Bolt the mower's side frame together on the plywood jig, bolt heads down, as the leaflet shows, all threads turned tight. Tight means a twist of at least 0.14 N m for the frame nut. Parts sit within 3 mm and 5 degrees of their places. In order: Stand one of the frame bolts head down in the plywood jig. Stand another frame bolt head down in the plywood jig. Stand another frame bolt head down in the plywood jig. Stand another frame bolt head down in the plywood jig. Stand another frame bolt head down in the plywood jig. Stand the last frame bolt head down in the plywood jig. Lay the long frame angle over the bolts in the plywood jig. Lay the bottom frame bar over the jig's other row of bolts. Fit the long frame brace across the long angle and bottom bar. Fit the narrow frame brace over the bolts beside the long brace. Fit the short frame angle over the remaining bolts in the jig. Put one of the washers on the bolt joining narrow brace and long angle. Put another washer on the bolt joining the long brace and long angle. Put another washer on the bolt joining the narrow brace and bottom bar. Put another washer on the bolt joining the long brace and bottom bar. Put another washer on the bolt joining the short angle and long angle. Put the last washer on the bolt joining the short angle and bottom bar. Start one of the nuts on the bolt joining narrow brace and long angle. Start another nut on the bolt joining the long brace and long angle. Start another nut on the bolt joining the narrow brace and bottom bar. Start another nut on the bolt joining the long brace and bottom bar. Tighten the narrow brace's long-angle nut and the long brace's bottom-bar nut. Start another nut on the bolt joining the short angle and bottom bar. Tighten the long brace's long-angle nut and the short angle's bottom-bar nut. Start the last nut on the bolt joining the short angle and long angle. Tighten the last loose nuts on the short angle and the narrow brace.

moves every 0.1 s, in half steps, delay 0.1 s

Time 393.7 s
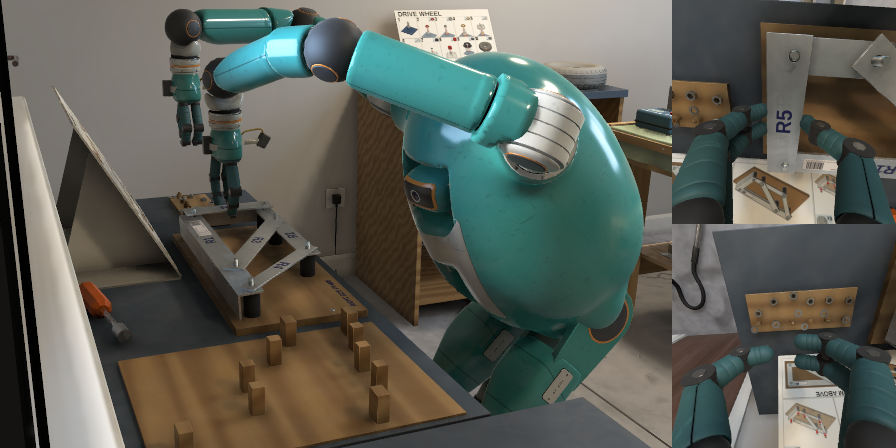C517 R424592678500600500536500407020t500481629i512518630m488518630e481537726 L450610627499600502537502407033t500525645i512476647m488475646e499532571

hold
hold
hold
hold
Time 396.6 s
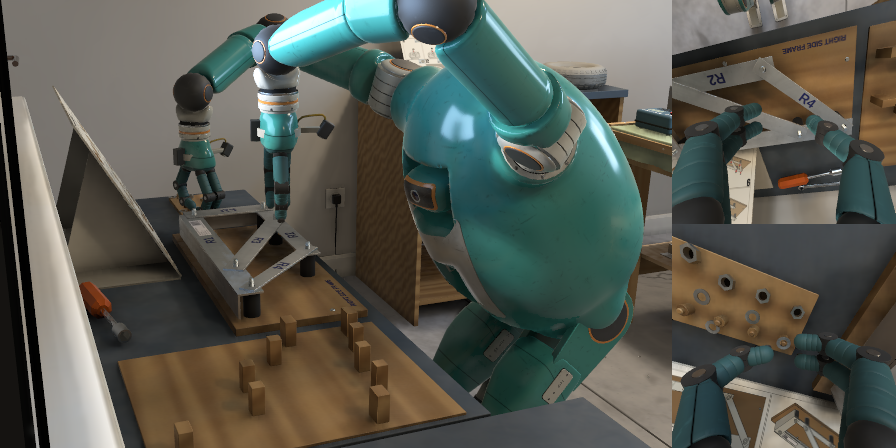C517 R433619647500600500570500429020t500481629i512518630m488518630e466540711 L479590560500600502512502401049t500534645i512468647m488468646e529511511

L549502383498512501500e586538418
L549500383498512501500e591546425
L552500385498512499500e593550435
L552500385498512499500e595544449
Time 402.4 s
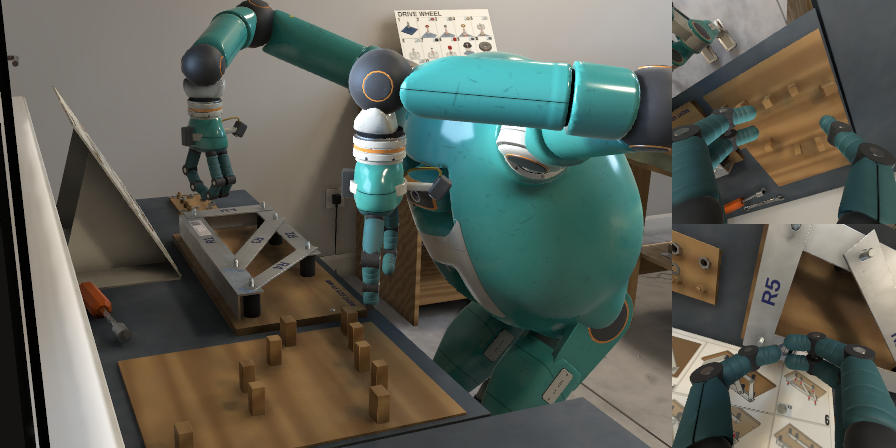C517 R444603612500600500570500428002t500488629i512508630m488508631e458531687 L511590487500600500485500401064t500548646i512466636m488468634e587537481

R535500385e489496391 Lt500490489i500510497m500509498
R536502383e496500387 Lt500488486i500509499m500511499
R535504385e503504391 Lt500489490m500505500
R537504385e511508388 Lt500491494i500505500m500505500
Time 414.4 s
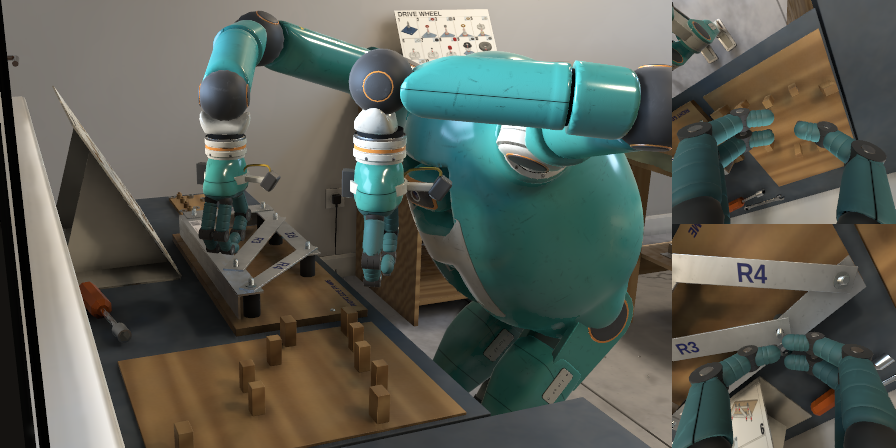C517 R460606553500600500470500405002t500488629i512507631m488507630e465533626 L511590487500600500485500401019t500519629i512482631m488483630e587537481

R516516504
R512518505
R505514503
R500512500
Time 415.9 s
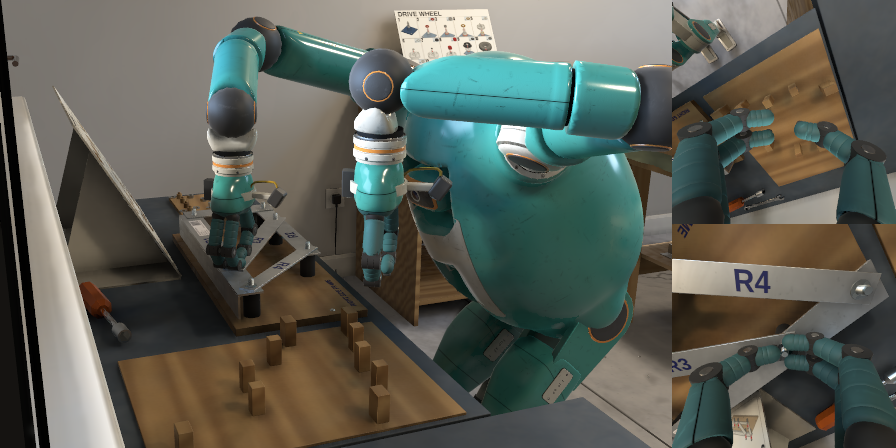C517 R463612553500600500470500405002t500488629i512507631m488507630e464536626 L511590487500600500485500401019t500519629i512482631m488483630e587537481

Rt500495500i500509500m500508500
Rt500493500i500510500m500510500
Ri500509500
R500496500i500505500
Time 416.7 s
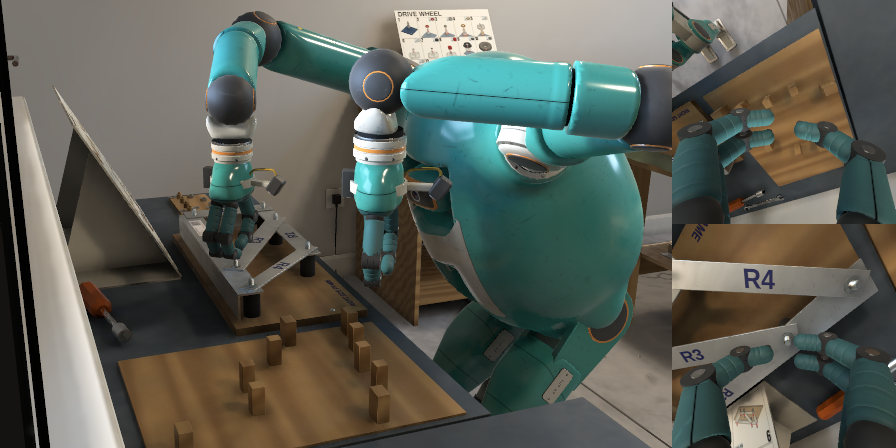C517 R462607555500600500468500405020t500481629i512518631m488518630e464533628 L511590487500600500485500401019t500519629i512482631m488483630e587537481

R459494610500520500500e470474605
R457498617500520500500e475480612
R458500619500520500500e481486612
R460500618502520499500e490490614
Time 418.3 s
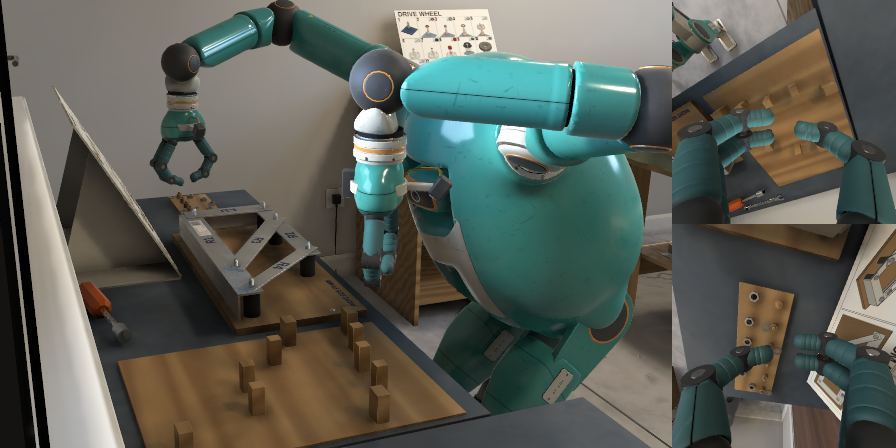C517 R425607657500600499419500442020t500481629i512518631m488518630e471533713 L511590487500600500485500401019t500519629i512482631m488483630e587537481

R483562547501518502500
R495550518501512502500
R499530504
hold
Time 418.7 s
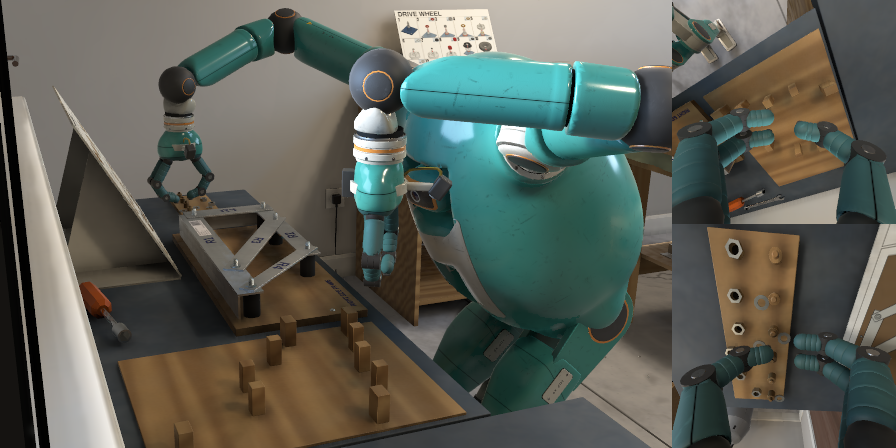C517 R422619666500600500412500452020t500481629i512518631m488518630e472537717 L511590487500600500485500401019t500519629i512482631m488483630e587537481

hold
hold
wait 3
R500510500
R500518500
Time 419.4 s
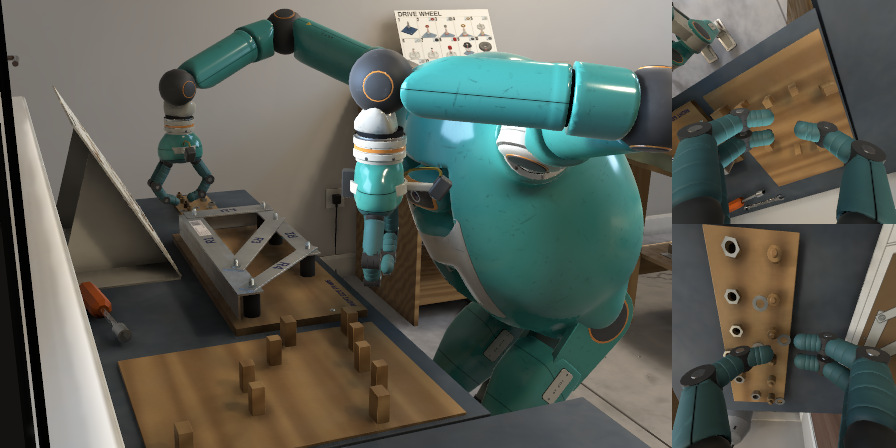C517 R422620666500600500412500452020t500481629i512518631m488518630e472537717 L511590487500600500485500401019t500519629i512482631m488483630e587537481

R500522500
R500518500t500505500i500496500m500496500
Rt500506500i500495500m500495500
Ri500495500
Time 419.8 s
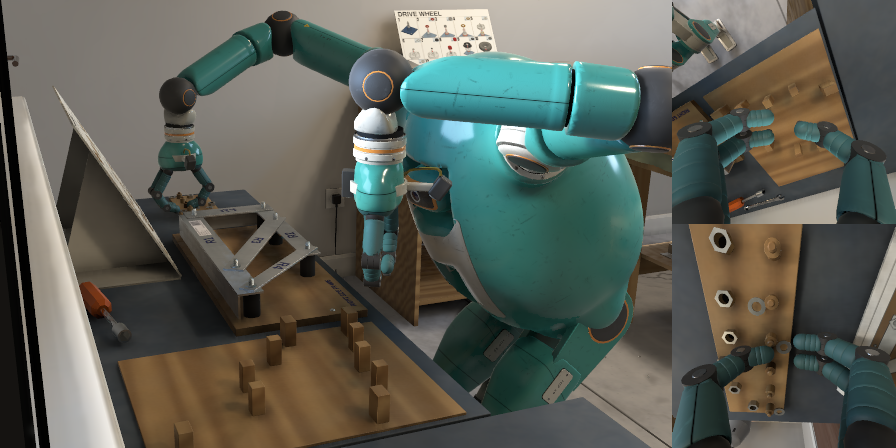C517 R422624666500600500412500452017t500483629i512516631m488516630e471538716 L511590487500600500485500401019t500519629i512482631m488483630e587537481

R500500500t500504500i500495500m500495500
Ri500495500m500495500
Rt500503500i500495500m500495500
Rt500504500i500495500m500495500
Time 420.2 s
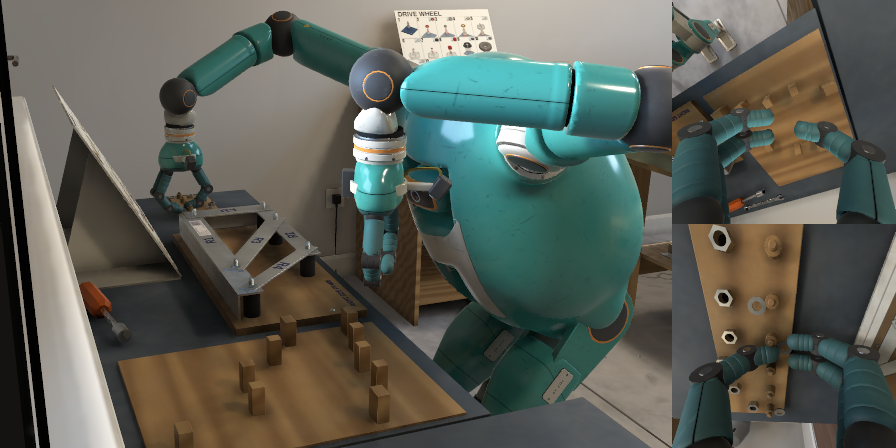C517 R422624666500600500412500452007t500487630i512510631m488511631e471538716 L511590487500600500485500401019t500519629i512482631m488483630e587537481

Rt500501500i500498500m500495500
Rt500500499i500499499m500499499
Rt500502498i500498498m500498498
Rt500504497i500497498
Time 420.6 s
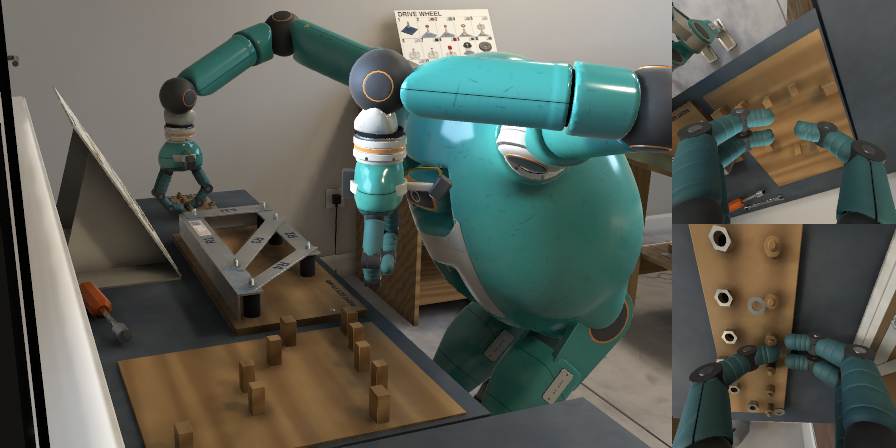C517 R422624666500600500412500452005t500487630i512509631m488508631e471538716 L511590487500600500485500401019t500519629i512482631m488483630e587537481

hold
Rm500498499
hold
R500492500
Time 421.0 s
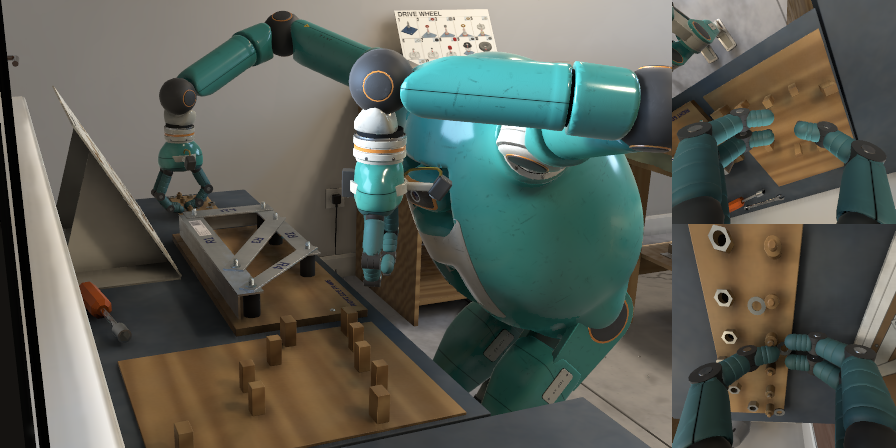C517 R422624666500600500412500452005t500487630i512509631m488508630e471539716 L511590487500600500485500401019t500519629i512482631m488483630e587537481

R501482498e504490501
R511470486e504488499
R521460471t500503498e503486497
R537448448t500503499m500499500e500484492
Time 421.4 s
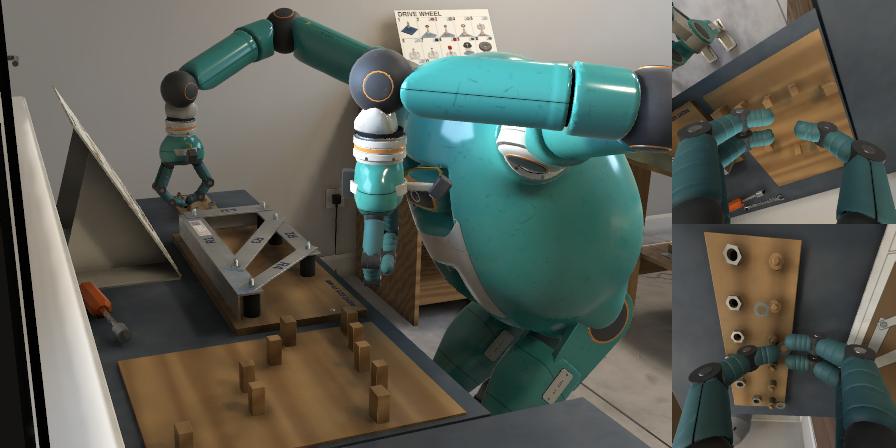C517 R424619664500600500412500452005t500487630i512509631m488508630e472537716 L511590487500600500485500401019t500519629i512482631m488483630e587537481

R551442427e495476483
R561444417e490472472
R564450412e485470463
R567462407e480470452
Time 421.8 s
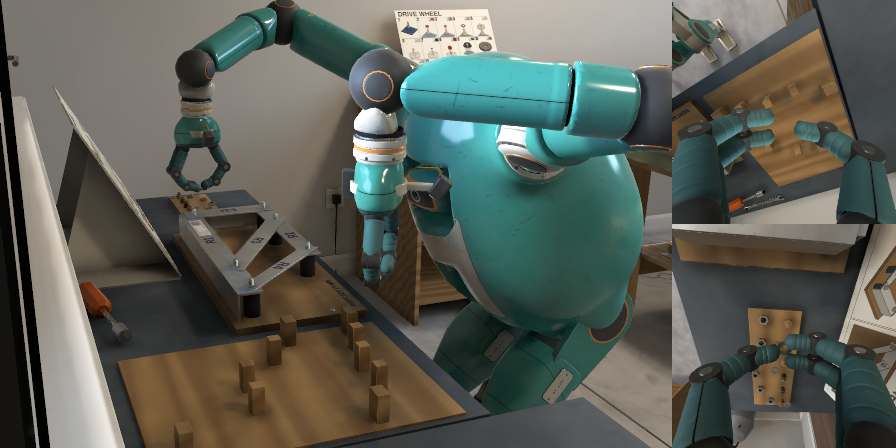C517 R433608650499600500412499452005t500487630i512509631m488508631e471532713 L511590487500600500485500401019t500519629i512482631m488483630e587537481

R567476403499502498500e474470439
R569488401e471472429
R569496402e472472421
R571500402e476474411
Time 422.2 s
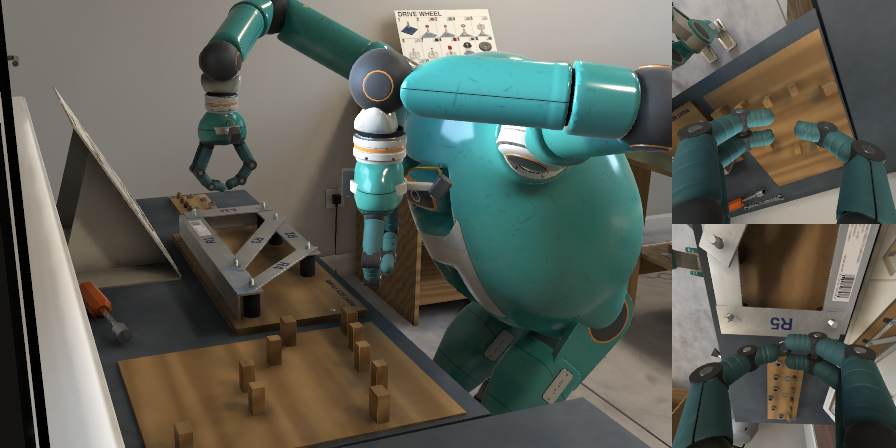C517 R450602627500600500412500453005t500487630i512509631m488508631e465525700 L511590487500600500485500401019t500519629i512482631m488483630e587537481

R571500400e480476404
R571500400e485478398
R569502402e492480394
R569506402498502501500
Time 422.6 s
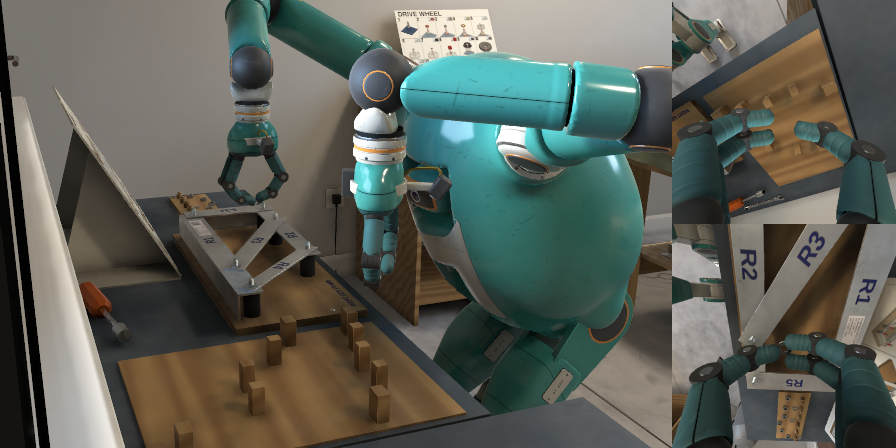C517 R466602605500600501412500453005t500487630i512509631m488508631e461520678 L511590487500600500485500401019t500519629i512482631m488483630e587537481

R571508400
R568510405
R562510413e520498398
R549508433e521498423
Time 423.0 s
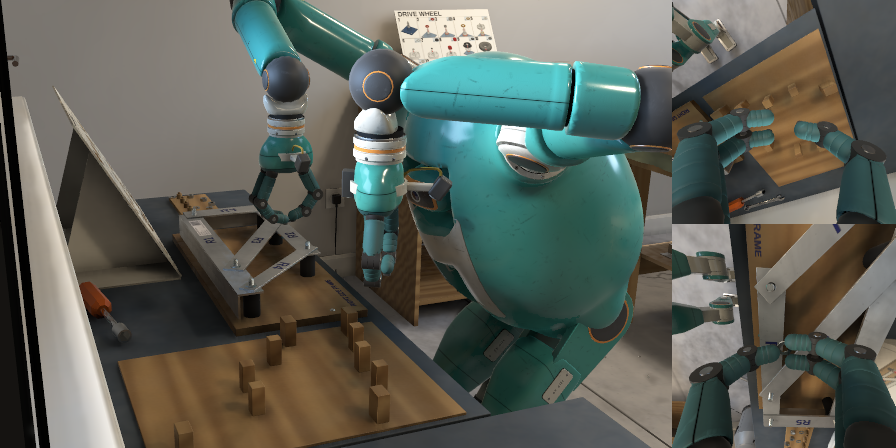C517 R482605584500600500411500454005t500487630i512509631m488508631e462518654 L511590487500600500485500401019t500519629i512482631m488483630e587537481

R533506457e515500452
R515502479
hold
hold
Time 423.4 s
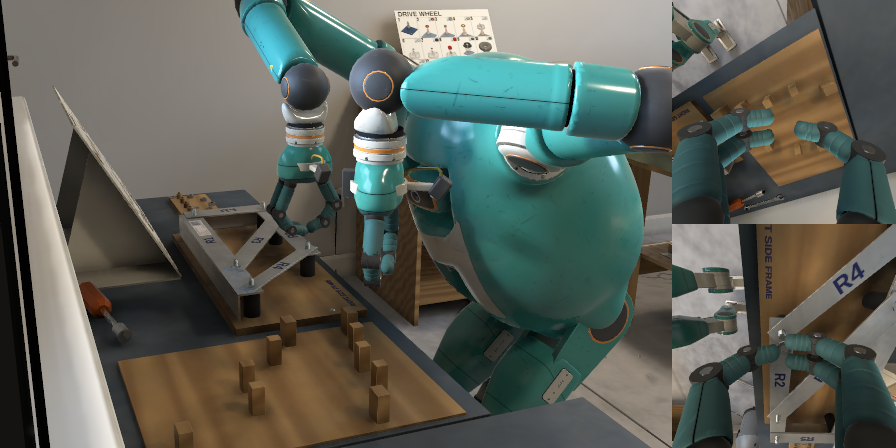C517 R488605576500600500411500454005t500487630i512509631m488508631e466518641 L511590487500600500485500401019t500519629i512482631m488483630e587538481

hold
R500500500
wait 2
R505508496
R508516493
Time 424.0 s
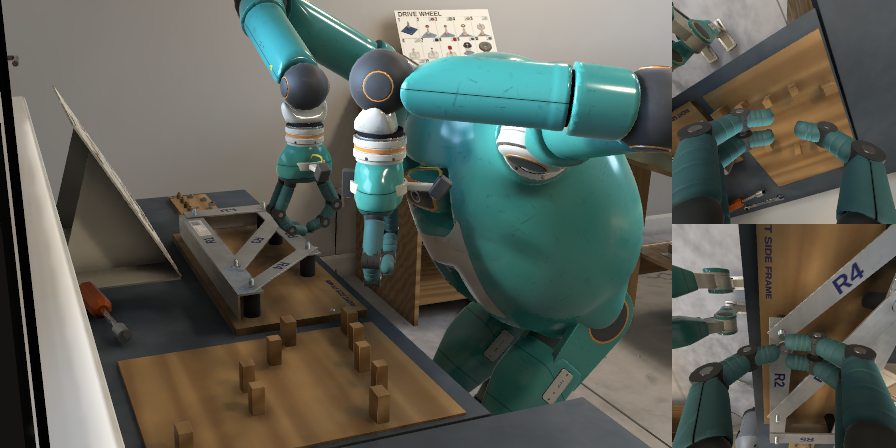C517 R488606576500600500411500454005t500487630i512509631m488508631e465518641 L511590487500600500485500401019t500519629i512482631m488483630e587538481

R507518494
R503514497
R502510499
R500510500
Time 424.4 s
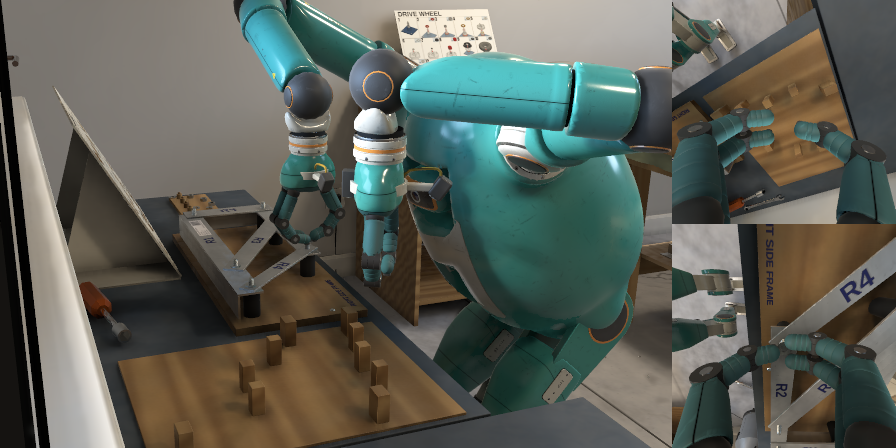C517 R489609575500600500411500454005t500487630i512509631m488508631e465519639 L511590487500600500485500401019t500519629i512482631m488483630e587538481

R500512500
R500514500
hold
hold
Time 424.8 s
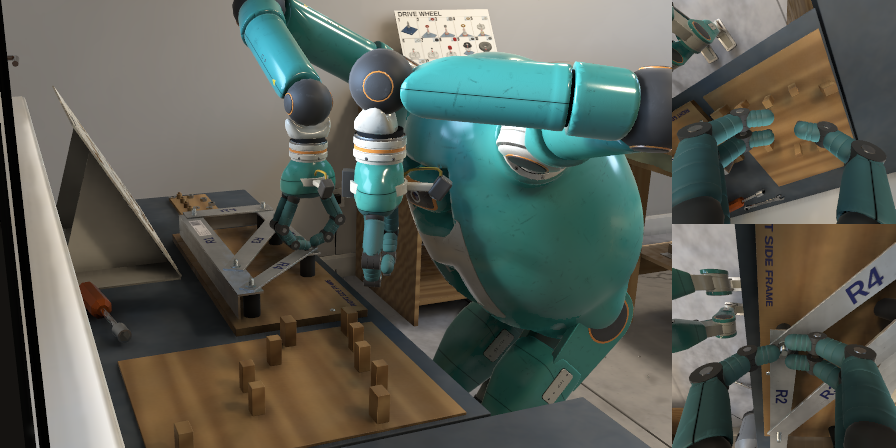C517 R489611575500600500411500453005t500487630i512509631m488508631e465521638 L511590487500600500485500401019t500519629i512482631m488483630e587538481

R500500500
hold
hold
Ri500498499
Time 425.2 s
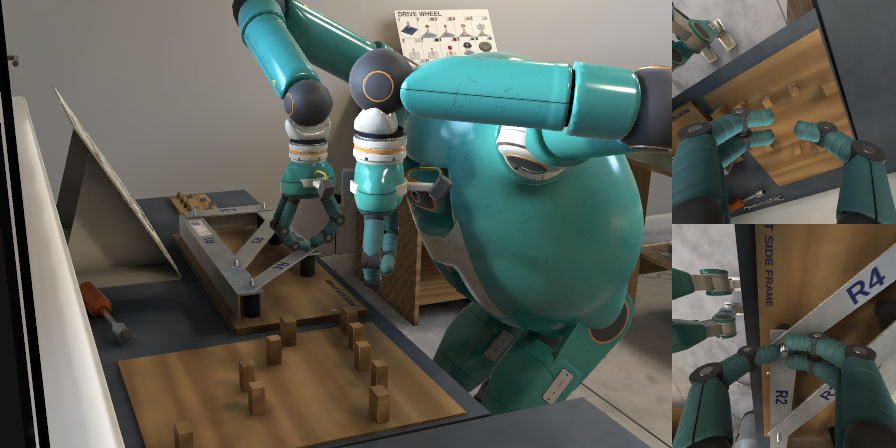C517 R489612575500600500411500453005t500487630i512509631m488508631e465521638 L511590487500600500485500401019t500519629i512482631m488483630e587538481

R500500500500502500500t500501500i500499500m500499500
Rt500499500i500501500m500501500
R500500500500500500500t500497500i500502500m500502500
Rt500496500i500504500m500504500
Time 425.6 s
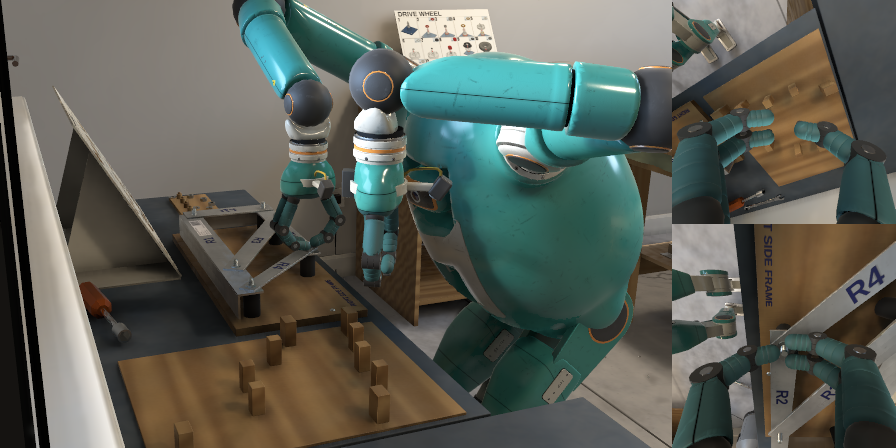C517 R489612575500600500411500454005t500487630i512509631m488508631e465521638 L511590487500600500485500401019t500519629i512482631m488483630e587538481

R498498501t500494500i500507500m500508500
R493486510500504500500t500495500i500507500m500508500
R484474523500510500500t500498500
R465476552500522500500e493478560
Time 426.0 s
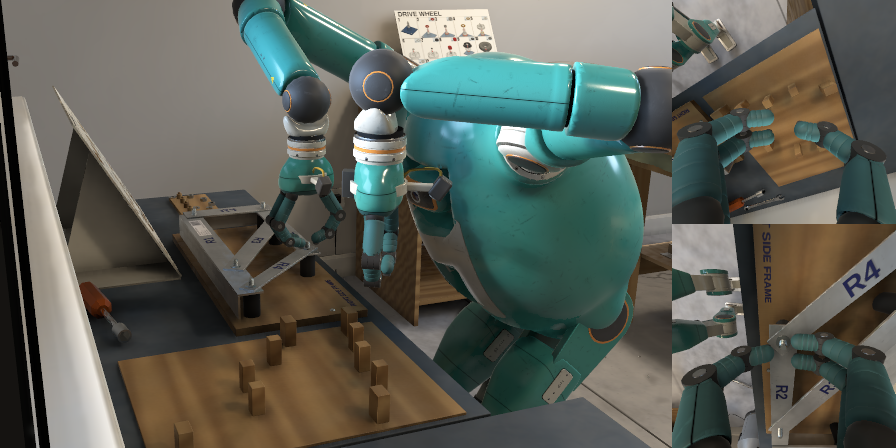C517 R488609576500600500410500456018t500481630i512516631m488516631e465520640 L511590487500600500485500401019t500519629i512482631m488483630e587538481

R448486580500532500500e487482589
R436490596500540500500t500500499e487488606
R432492603500544500500e492494615
R432492603500544500500e499500617
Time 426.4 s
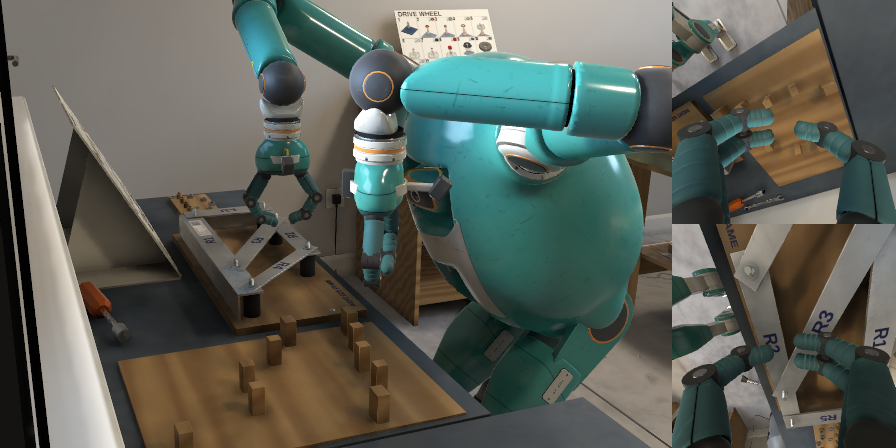C517 R476606594500600499402500480019t500481630i512518631m488518631e462516658 L511590487500600500485500401019t500519629i512482631m488483630e587537481

R432494603502544499500e506506613
R434498603502542499500e506526613
R432500603502542499500e509540614
R432500603502544499500e520532605
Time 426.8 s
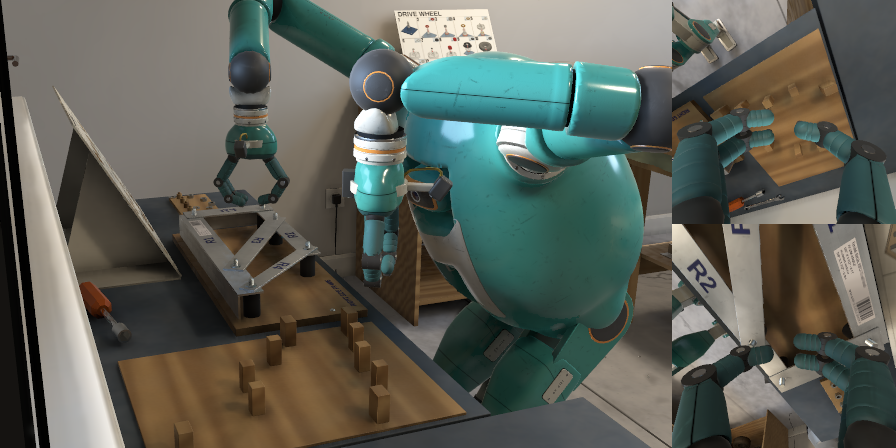C517 R463605614500600499400500510020t500481629i512518631m488518631e463519684 L511590487500600500485500401019t500519629i512482631m488483630e587537481

R430500604501544502500e530528593
R432500601501542502500e534528586
R432502603502544499500e531538578
R434500601502544499500
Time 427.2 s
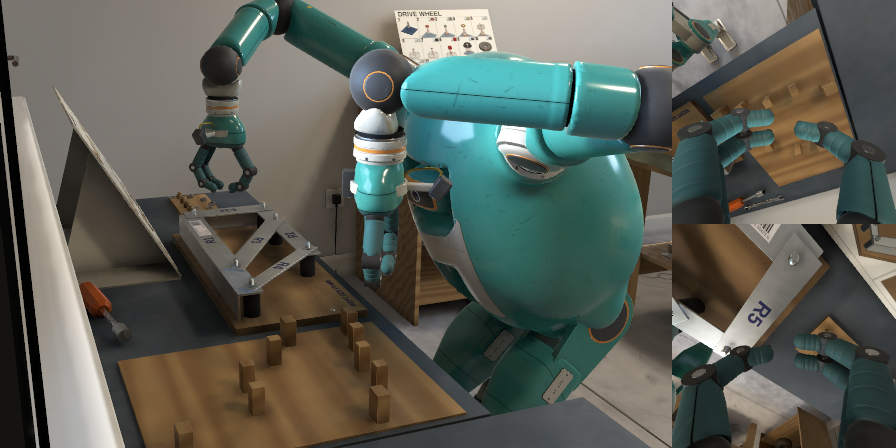C517 R448605636500600499409500542020t500481629i512518631m488518631e469526706 L511590487500600500485500401019t500519629i512482631m488483630e587537481

R432504603500544500500
R432512603501544502500
R436520600502542501500
R435532596502542499500
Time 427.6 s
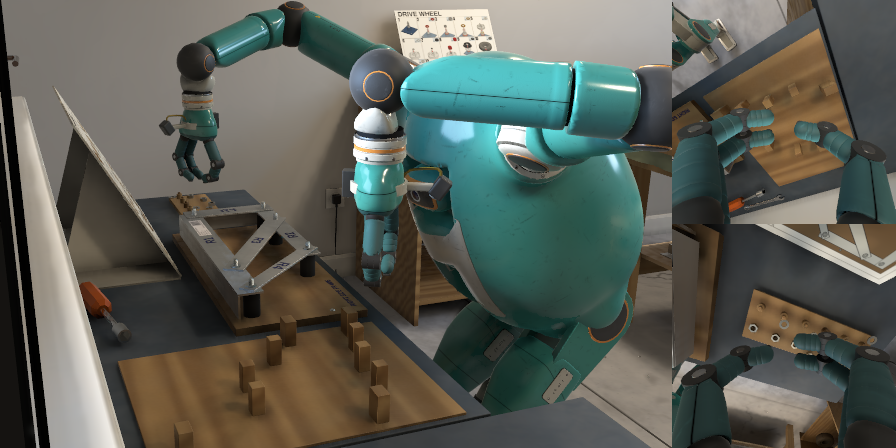C517 R431607662500600499431500572020t500481629i512518631m488518631e476534719 L511590487500600500485500401019t500519629i512482631m488483630e587537481

R436540596500544500500
R439542591501542502500
R444542585501540502500e495506497
R457532565500530500500
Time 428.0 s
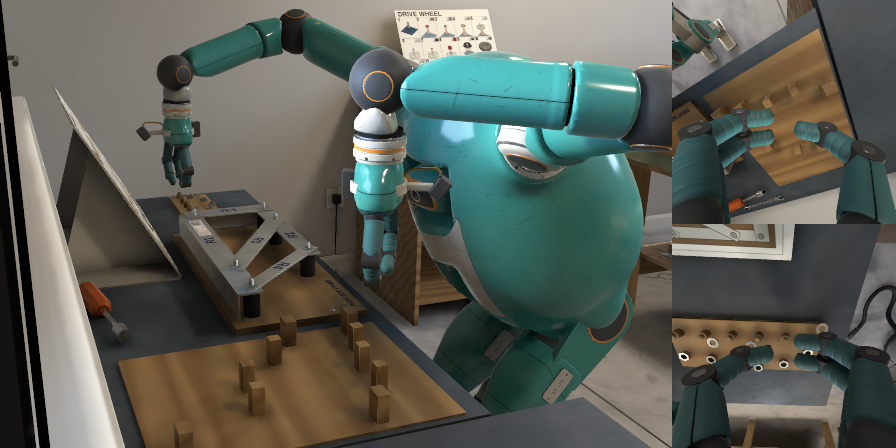C517 R417616682500600500458501591020t500481629i512518631m488518631e478538723 L511590487500600500485500401019t500519629i512482631m488483630e587537481

R471518542501518502500
R487510520501510502500
hold
R499500498
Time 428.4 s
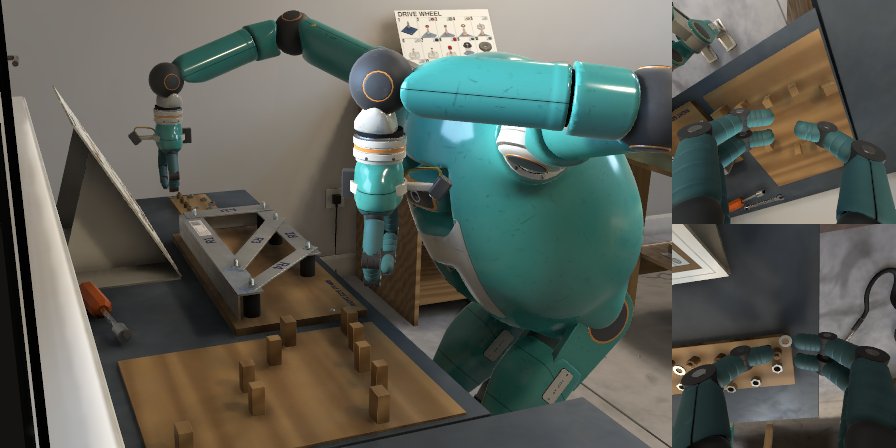C517 R412620691500600499470501595020t500481629i512518631m488518631e476539722 L511590487500600500485500401019t500519629i512482631m488483630e587537481

hold
hold
R500500500
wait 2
R500510500
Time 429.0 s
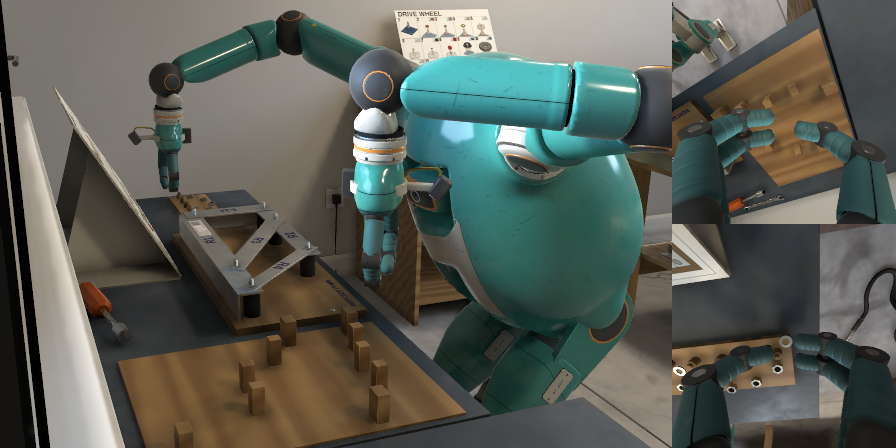C517 R412620690500600500470500595020t500481629i512518631m488518631e476539722 L511590487500600500485500401019t500519629i512482631m488483630e587537481

R501520502
R501522502
R500518500t500504500i500495499m500495499
Rt500505500
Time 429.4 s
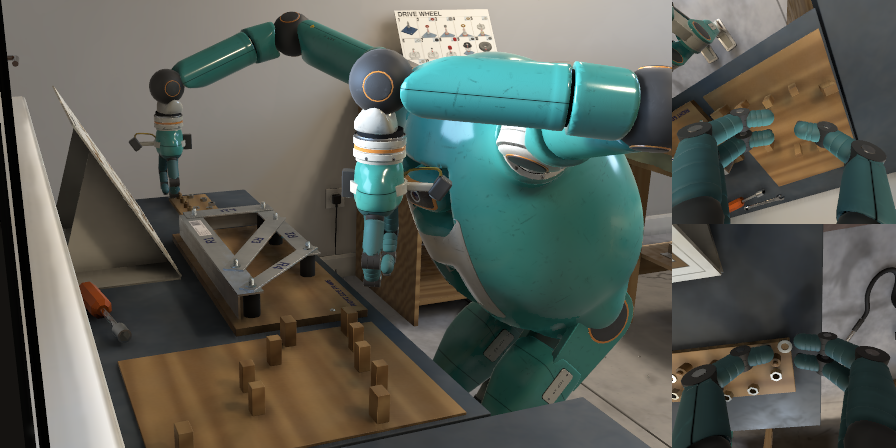C517 R412623691500600500470500595020t500481629i512518631m488518631e476539722 L511590487500600500485500401019t500519629i512482631m488483630e587537481

Ri500495500m500495500
Rt500504500i500495500m500495500
R501500502t500503500i500495500m500495500
Rt500503500i500495500m500495500e501506504
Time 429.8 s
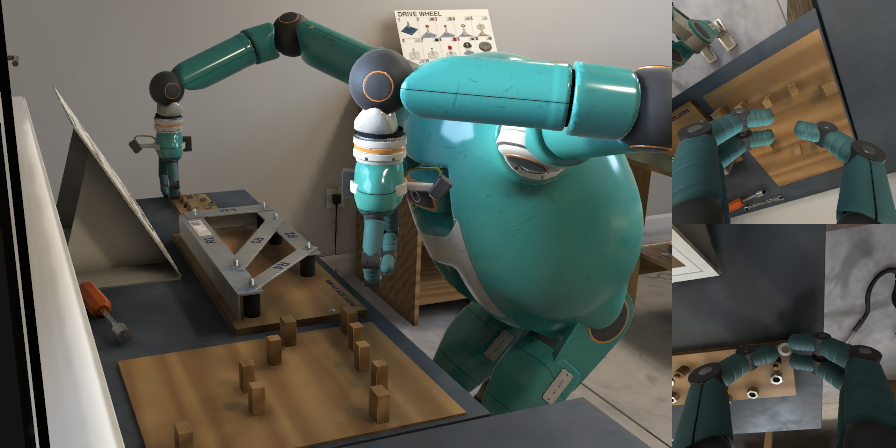C517 R412624691500600500470500595008t500486629i512512631m488512631e475539721 L511590487500600500485500401019t500519629i512482631m488483630e587537481

Rt500504500i500495500m500495500
Rt500499500i500495500m500495500
Rt500501499i500499499m500499499
Rt500503498i500498498m500498498
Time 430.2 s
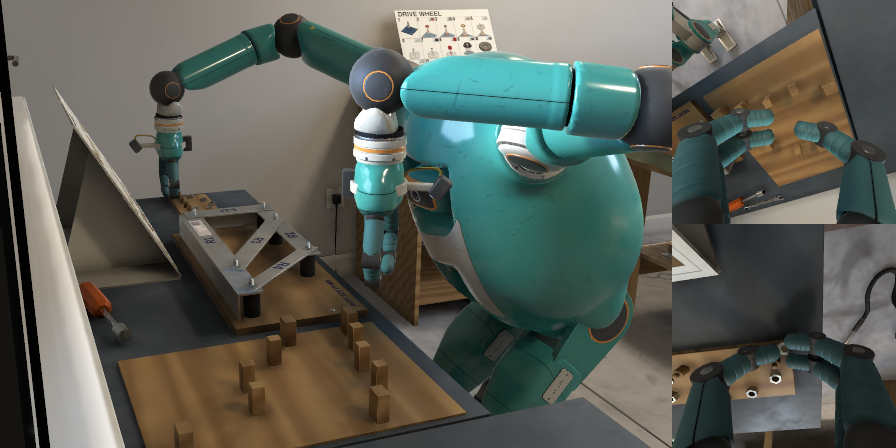C517 R412624691500600500470500595005t500486630i512508632m488508632e476540722 L511590487500600500485500401019t500519629i512482631m488483630e587537481

Rt500504497i500498498m500498498
Rt500505497i500497498m500497498
hold
hold
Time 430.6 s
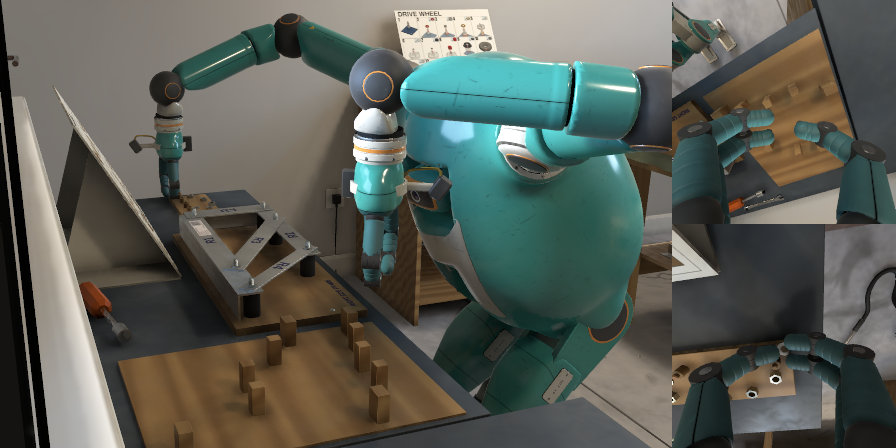C517 R412624691500600500470500595005t500487630i512508631m488509631e476540722 L511590487500600500485500401019t500519629i512482631m488483630e587537481

R500492500
R501482498
R509468489500496500500
R522458475502492499500
R538446453502486499500
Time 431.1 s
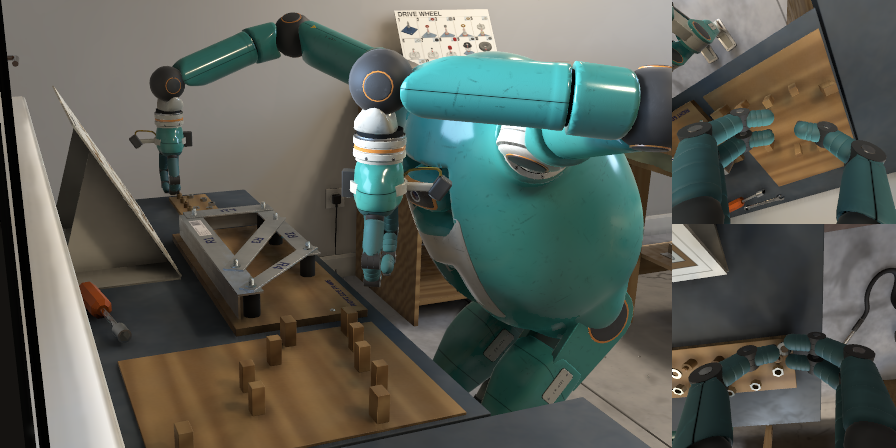C517 R412621690500600500469500595005t500487630i512508631m488509631e477539723 L511590487500600500485500401019t500519629i512482631m488483630e587537481

R554438434500480500500
R563440423500478500500
R567448418499476498500
R572466412499476498500
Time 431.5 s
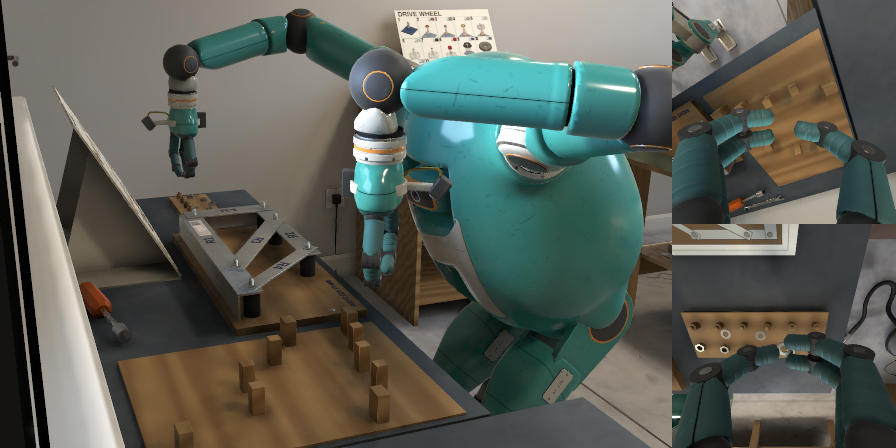C517 R424607676499600500456500590005t500487630i512508631m488509631e480538725 L511590487500600500485500401019t500519629i512482631m488483630e587537481

R575482407499476498500
R575492407500478500500e479478471
R575498407500478500500e472476460
R576500405499478498500e467472451
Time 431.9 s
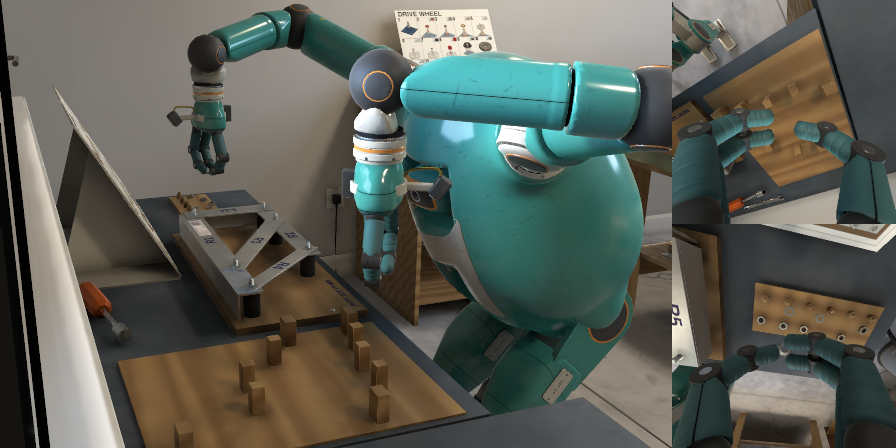C517 R438602659500600500442500582005t500487630i512508631m488509631e477534721 L511590487500600500485500401019t500519629i512482631m488483630e587537481

R576502405499478498500
R577504407499478498500
R575508407498478499500
R573510410498478501500e463472411
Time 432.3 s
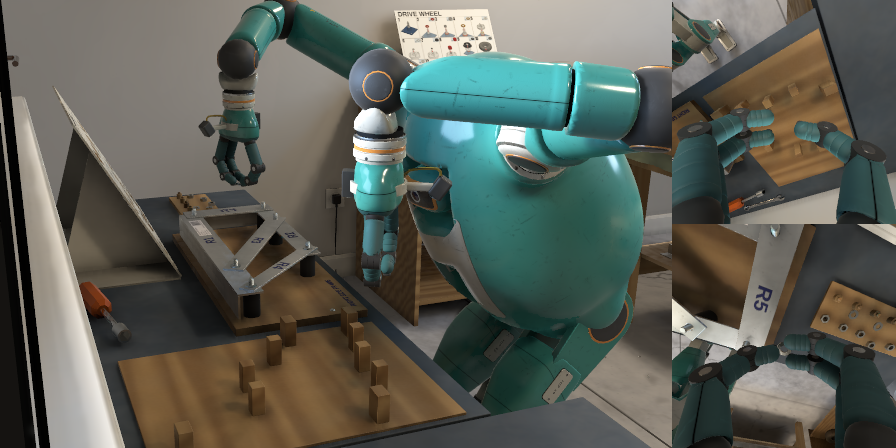C517 R457603636500600501428499569005t500487630i512508631m488509631e469528708 L511590487500600500485500401019t500519629i512482631m488483630e587537481

R569512415500480500500e467472410
R554510434499484498500e477482423
R536506458498490499500
R517502478498494499500
